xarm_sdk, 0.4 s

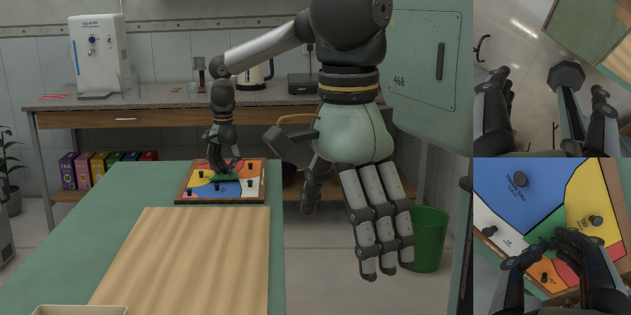R 339 -658 46, 1 1 -100, 67 -74 0, 12, tips 0 -15 144, 23 13 146, 0 15 147, -23 13 146. L 422 296 315, 0 0 -100, 14 -99 0, 126, tips 0 76 145, 23 -74 147, 0 -74 147, -23 -74 147. Base. Camera 650 734 570, -23 -92 -33, -97 26 -4
right.set_servo_cartesian([339.4, -658.0, 45.6, -180.0, -1.0, 42.0])
right.set_gripper_position(84)
right.move_thumb(0.0, -14.6, 143.9)
right.move_index(23.0, 12.5, 145.5)
right.move_middle(0.0, 15.5, 146.5)
right.move_ring(-23.0, 12.6, 145.6)
left.set_servo_cartesian([421.7, 295.6, 315.5, -179.8, -0.1, 8.0])
left.set_gripper_position(850)
left.move_thumb(0.0, 75.7, 144.9)
left.move_index(23.0, -74.0, 146.6)
left.move_middle(0.0, -74.0, 146.6)
left.move_ring(-23.0, -74.0, 146.6)
base.move(0.0, 0.0, 0.0)

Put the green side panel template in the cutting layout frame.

right.set_servo_cartesian([338.8, -658.1, 36.5, -180.0, -1.0, 42.0])
right.set_gripper_position(0)
right.move_thumb(0.0, -11.8, 142.6)
right.move_index(23.0, 13.1, 145.2)
right.move_middle(0.0, 10.8, 144.9)
right.move_ring(-23.0, 13.2, 145.3)
left.set_servo_cartesian([421.6, 295.7, 315.5, -179.8, -0.1, 8.0])
